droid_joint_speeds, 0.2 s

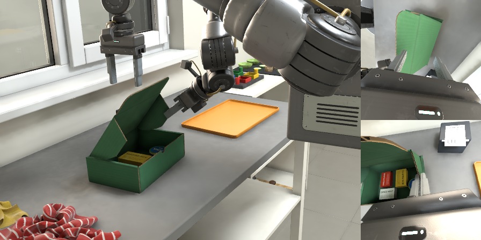R joints 107 -1 -133 124 -76 -51 40, 549 -120 137, 78 1 -63, 3 -100 2, 2. L joints 118 -8 -121 62 -72 41 67, 597 22 269, 0 0 -100, 100 -2 0, 70. Torso joints 776. Base. Camera -43 932 547, 44 -83 -34, -89 -45 -4

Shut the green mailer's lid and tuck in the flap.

[0.00, 0.00, 0.00, 0.00, 0.00, 0.00, 0.00, 1.00, -0.11, -0.08, 0.11, 0.06, 0.03, -0.16, 0.18, 0.36, 0.000, 0.000, 0.000, 0.00]
